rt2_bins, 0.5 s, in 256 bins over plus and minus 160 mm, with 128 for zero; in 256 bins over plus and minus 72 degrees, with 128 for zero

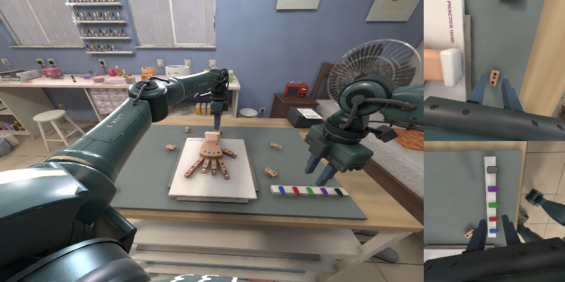R 465 -47 98, 1 1 -100, -75 -66 -1, 30. L 627 336 58, 0 0 -100, 93 36 0, 30. Base. Head 31 35. Camera 104 46 390, 70 43 -58, 52 -85 0

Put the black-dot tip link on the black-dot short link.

0 128 128 128 128 128 128 185 128 128 109 128 128 128 185 128 128 128 128 128
